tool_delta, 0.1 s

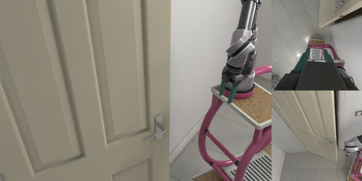R 351 823 1095, -10 99 6, -43 -10 90, 48. Camera 2014, -3 57 82, 100 5 0

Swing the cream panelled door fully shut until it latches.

R533514507484511500460
